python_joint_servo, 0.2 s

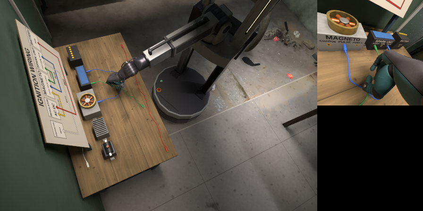R joints 14 80 126 -24 -58 66, 700 -213 885, 9 16 -98, 37 -92 -11, 3, tips 18 32 104, 18 63 105, 6 36 87, -9 31 79, -18 32 70. Torso joints 698. Base. Camera 1075 289 2019, -39 -18 -91, -66 74 14
arm.servo_j([0.250, 1.394, 0.126, -0.420, -1.009, 1.153])
arm.gripper.move(0.003)
arm.move_thumb(0.018, 0.032, 0.104)
arm.move_index(0.018, 0.063, 0.105)
arm.move_middle(0.006, 0.036, 0.087)
arm.move_ring(-0.009, 0.031, 0.079)
arm.move_little(-0.018, 0.032, 0.070)
torso.move(0.698)
base.move(0.000, 0.000, 0.000)

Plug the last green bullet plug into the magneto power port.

arm.servo_j([0.234, 1.386, 0.102, -0.344, -0.928, 0.986])
arm.move_index(0.018, 0.063, 0.104)
arm.move_ring(-0.009, 0.031, 0.078)
